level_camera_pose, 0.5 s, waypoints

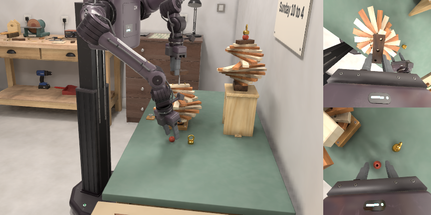R 59 591 1283, 26 94 23, 65 0 -76, 47. L 68 361 1455, 0 100 0, 47 0 -88, 27. Base. Camera 627, 1 34 94, 100 -2 0
R515648571526594523565500424047 L517590614500600500547500412027 B500500500

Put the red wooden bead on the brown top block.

R515653571526594523565500424007 L517599614500600500548501412000 B501501500
